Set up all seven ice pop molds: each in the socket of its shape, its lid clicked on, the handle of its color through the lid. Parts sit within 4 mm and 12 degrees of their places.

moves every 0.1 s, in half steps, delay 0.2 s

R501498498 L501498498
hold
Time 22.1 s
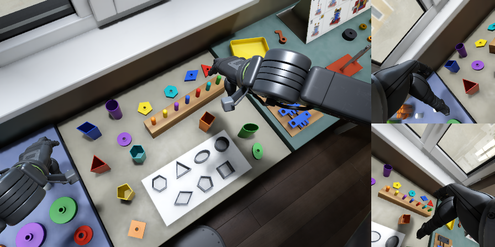C568 R528617320500600500460500591081t513490603i518589604m503590605r489590602l476588586e607579268 L430643281500600500540500409080t513510603i518411604m503410605r489410602l476412586e398592195

Li501500500r500509501l500502501
Lm501500500r500536496l502520506
Li502500500m502500500r502554473l505545497
Lr502546457l506552474
Lr502523461l504535460
hold
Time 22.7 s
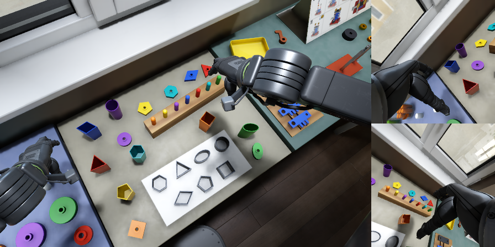C568 R528616320500600500460500591081t513490603i518589604m503590605r489590602l476588586e607579268 L430643281500600500540500409080t513510603i519411604m504410605r489444598l478432591e398592196

Lr500500493l500501486
Lr500500496l501500496
Lr500499497
Ri501500500r500491501l500498501 Lr500499497
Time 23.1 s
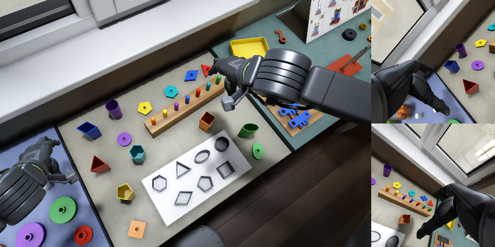C568 R528616320500600500460500591081t513490603i518589604m503590605r489590602l476588586e607579268 L430643281500600500540500409080t513511603i520411604m505410605r491467559l482467552e398592196

Rm501500500r500464495l502480506 Lr500500499l500500499
Ri502500500m502500500r502446473l505455497 Lr500500499
Rr502455456l506448474
Rl504465460 Ll500499499
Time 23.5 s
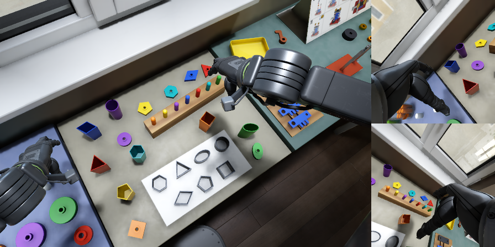C568 R528616320500600500460500591081t513490603i519589604m504590605r489568602l477577590e607579268 L430643281500600500540500409080t513511603i520411604m505410605r491466556l482468551e398592196

hold
Rl500499486
Rr500500498l501500498
Rr500500498l500500498 B500497501
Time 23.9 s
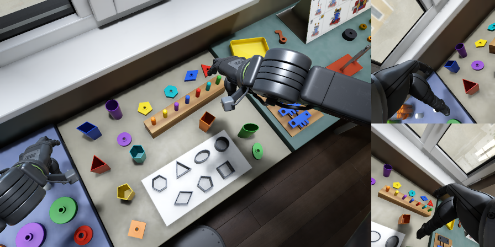C568 R528616320500600500460500591081t513489603i520589604m505590605r491533560l482532553e607579268 L430643281500600500540500409080t513511603i520411604m505410605r491466555l482467550e398592196

Rl501500498 B501487504
Rr500500498 B503474509
Rr500500498l500500499 B504461514
B505451517
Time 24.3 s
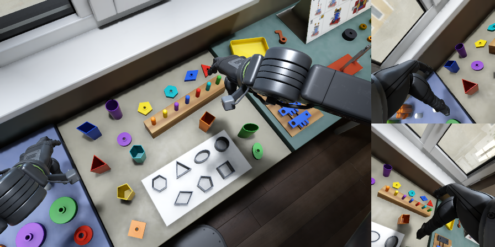C568 R528616321501600500459500591081t513489603i520589604m505590605r491533558l482532551e608579269 L431643281501600500541500409080t513511603i520411604m505410605r491466555l482467550e399592196

B506443519
B507438521
L499500497 B507435523
B507435523
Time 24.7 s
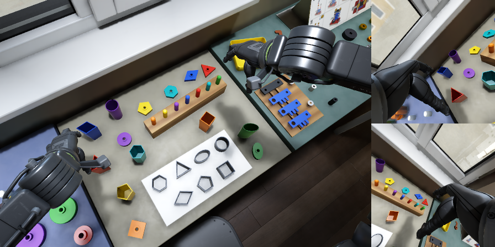C568 R540616332500600500454500589081t513489603i520589604m505590605r491533556l482532550e620579282 L445643288500600500546500411080t513511603i520411604m505410605r491466555l482467550e415592200

B506438522
B506444519
B505452516
B504462513
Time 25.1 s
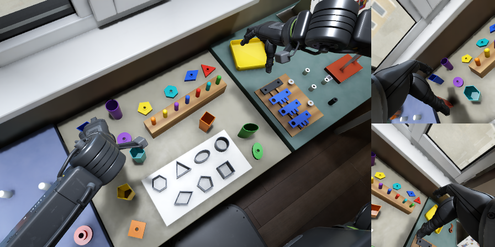C568 R553617346500600500449500586081t513489603i520589604m505590605r491533556l482532550e636579302 L460643296500600500551500414080t513511603i520411604m505410605r491466555l482467550e436592206

B502475509
B501488504
hold
hold
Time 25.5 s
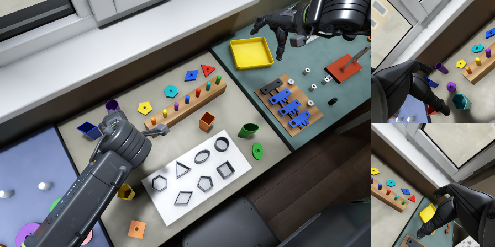C568 R560617355500600500446500584081t513489603i520589604m505590605r491533556l482532550e645579315 L469643301500600499554500416080t513511603i520411604m505410605r491466555l482467550e449592211

hold
hold
hold
hold
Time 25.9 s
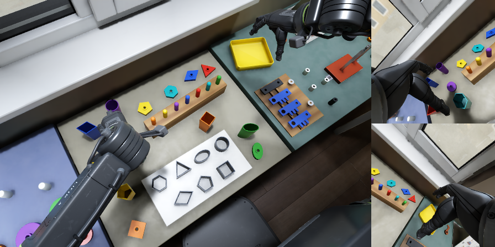C568 R559616354500600500446500584081t513489603i520589604m505590605r491533556l482532550e645579315 L468643300500600500554500416080t513511603i520411604m505410605r491466555l482467550e450592211

hold
hold
R501496498 L501496498
R501484498e497486501 L501484498e501486503
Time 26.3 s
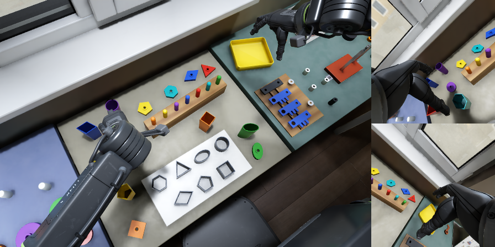C568 R559616354500600500446500584081t513489603i520589604m505590605r491533556l482532550e646579315 L468643301500600500554500416080t513511603i520411604m505410605r491466555l482467550e450592211

R501468498e497468501 L501468498e501470503
R501456498e497456501 L501456498e499456502
R502458496e497456501 L502458496e499458502
R502472496 L501472498
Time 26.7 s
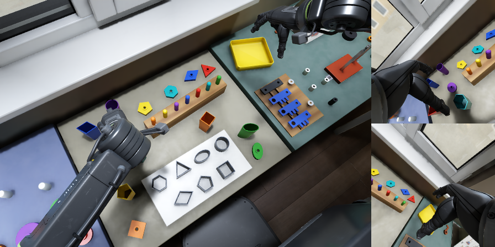C568 R559614354500600500446500584081t513489603i520589604m505590605r491533556l482532550e645577315 L468640301500600500554500416080t513511603i520411604m505410605r491466555l482467550e450590211

L501486498
hold
hold
hold
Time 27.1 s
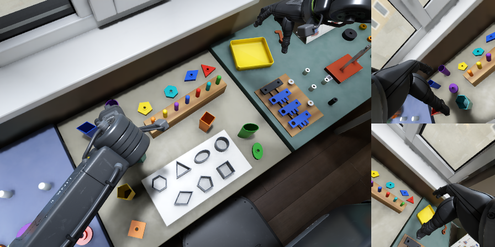C568 R559609354500600500446500584081t513489603i520589604m505590605r491533556l482532550e646572315 L469636301500600500554500416080t513511603i520411604m505410605r491466555l482467550e450585211

hold
R499498497
R496498494496502505500
R487500485488508512500
R478502472475516523500
R467504459462524533500e498504504
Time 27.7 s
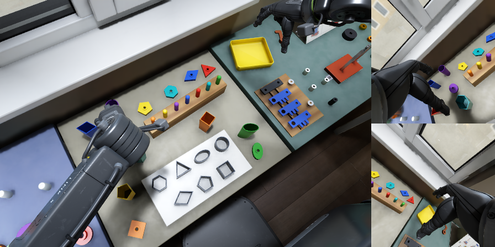C568 R559609354499600499446500584081t513489603i520589604m505590605r491533556l482532550e645572315 L469635301500600500554500416080t513511603i520411604m505410605r491466555l482467550e450585211

R457500446448532543500e501504503
R447496436432542552500e500506504
R439486428416552557500e499510506
R435474424399562562500e499514506
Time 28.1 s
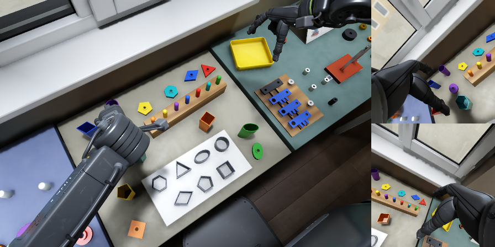C568 R553610347479596479457510590081t513489603i520589604m505590605r491533556l482532550e646572315 L469635301500600500554500416080t513511603i520411604m505410605r491466555l482467550e450585211

R433458423381572562500e499514506
R433444427363580558500e501516507
R437430438346586551500e501516507
R443422452329588545500
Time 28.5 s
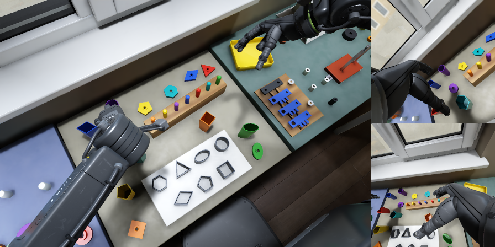C568 R541605334439560449479550584081t513489603i520589604m505590605r491533556l482532550e646574316 L469636301500600500554500416080t513511603i520411604m505410605r491466555l482467550e450585211

R451420467314590538500
R461420485301588529500
R467422508285584526500
R469426549276584531500
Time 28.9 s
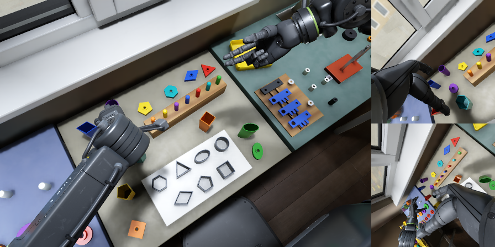C568 R530590327407493464487598516081t513489603i520589604m505590605r491533556l482532550e646577317 L468636301500600500554500416080t513511603i520411604m505410605r491466555l482467550e450585211

R470444597279588539500e489520513
R481480640287596540500e484518514
R498528659295604536500
R521580657304606527500
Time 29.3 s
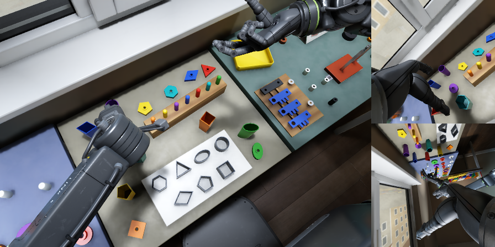C568 R525578338411475537455551426081t513489603i520589604m505590605r491533556l482532550e646580318 L469635301500600500554500416080t513511603i520411604m505410605r491466555l482467550e450585211

R541622636315606519500e481520515
R555652602326604510500e483526516
R562666564339598501500e481524515
R567668526353592495500
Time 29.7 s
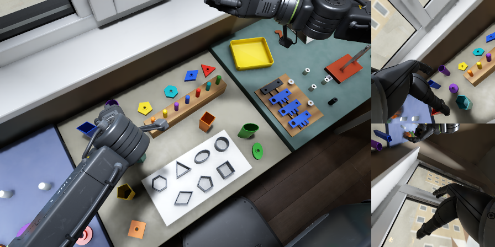C568 R528592364448534578415467458081t513489603i520589604m505590605r491533556l482532550e643582320 L468635301500600500554500416080t513511603i520411604m505410605r491466555l482467550e450585211

R567654495372584489500
R565636472390574484500
R558612459406564483500
R549586455424550483500
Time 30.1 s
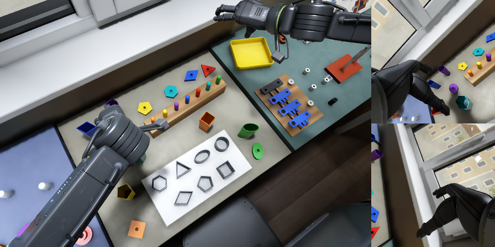C568 R540620368482588544413465534081t513489603i520589604m505590605r491533556l482532550e641585322 L469636301500600500554500416080t513511603i520411604m505410605r491466555l482467550e450585211

R537562460443538485500
R526540470461526488500
R516522481
R507508490491506496500
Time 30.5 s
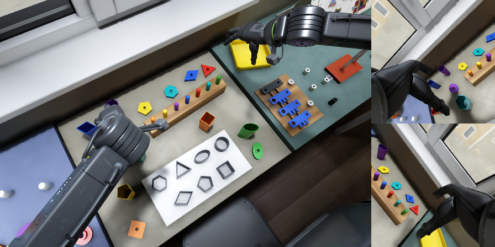C568 R548635361497600507425494566081t513489603i520589604m505590605r491533556l482532550e640587323 L469635301500600500554500416080t513511603i520411604m505410605r491466555l482467550e450585211

hold
hold
R501498498
hold
hold
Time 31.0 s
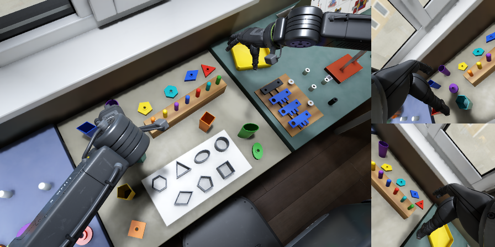C568 R549637359500600500428500570081t513489603i520589604m505590605r491533556l482532550e639587323 L469635301500600500554500416080t513511603i520411604m505410605r491466555l482467550e450585211

R502498496
hold
R502496496
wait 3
R498488504 L495486496
R492484512t500503501i500495501m500497500 L487478491500502500500t500497501i500505501m500503500
R477508533t500508501i500492501m500492500 L460494476500506500500t500492501i500511501m500508500
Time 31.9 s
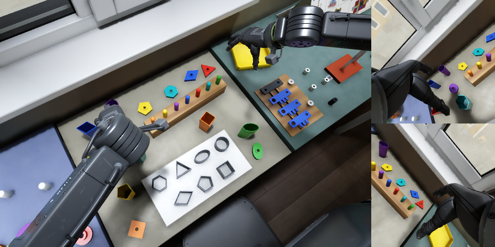C568 R549636359500600500428500570081t513489603i520589604m505590605r491533556l482532550e639587323 L469635301500600500554500416080t513511603i520411604m505410605r491466555l482467550e450585211

R463544553t500512501m500488500 L432522462500510500500t500489501i500514501m500512500
R451578572t500506500i500495500m500494500 L408552451500512500500t500488500i500512500m500512500
R447596581t500504500i500495500m500495500 L398572448500512500500t500489500i500504500m500511500
R447604581t500504500i500497500e410546525 L407588450500512500500t500495500i500503500m500505500e490544435
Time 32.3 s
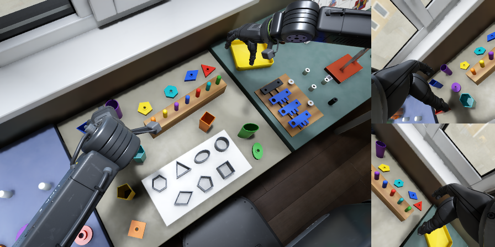C568 R547637363500600500428500570073t513497605i520582605m505583605r491533556l482532550e635587325 L464634298500600500552500415071t513504605i520421606m505418605r491466555l482467550e449586206

R451608578t500516501i500492501m500492500r500500498l500501498e404554522 L419600456502510501500t500497500i500501500m500501500
R457614570t500503500i500499500m500499500r500501499l500501500e408558515 L442612465502508501500t500492500i500505500m500502500r500500499
R461622561t500498500 L459616475t500498500i500501500r500499500
R470628548m500502500 L478600485500504500500t500494500i500502500m500504500r500500499
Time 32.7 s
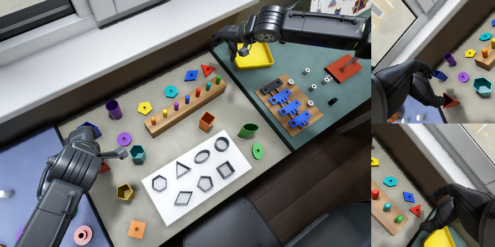C568 R538653376501600499428501570060t513504605i520577606m505577605r491533556l482533550e622594329 L448648291500600500546500411055t513495604i520427606m505427605r491466555l482467550e447594195

R479628534m500501500 L490574493t500503500i500499500m500501500r500500501
R490608520 L500542496
R496580507 Lm500499500
R500546500
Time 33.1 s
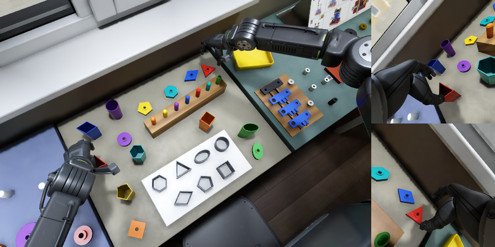C568 R532673385501600499428501569062t513503605i520577605m505577605r491534555l482533550e609606330 L443665288501600500543500410048t513490605i520429605m505429605r492466555l482467550e447600194

hold
hold
hold
hold
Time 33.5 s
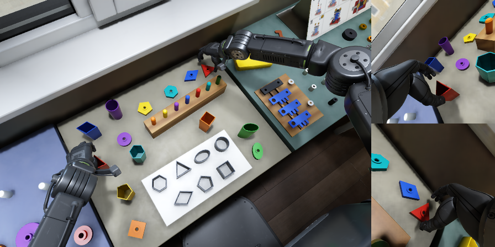C568 R531683386500600500428500570062t513502605i520577605m505577605r491534555l482533550e605612329 L443667287500600500543500410051t513493605i520429606m505429605r492466556l482467550e447601194

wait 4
L503496499
hold
hold
L502498496
hold
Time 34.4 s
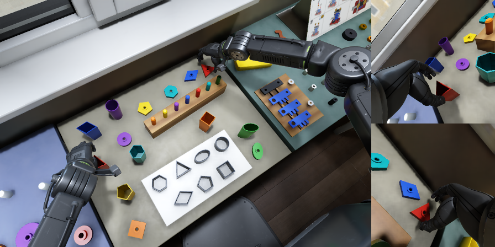C568 R531684386500600500428500570062t513502605i520577605m505577605r491534555l482533550e605612329 L443667287500600500543500410052t513493605i520429606m505429605r492466556l482467550e447601194

hold
L501514498
L498530499t500497500i500502500m500503500
L498544499t500491500i500508500m500508500
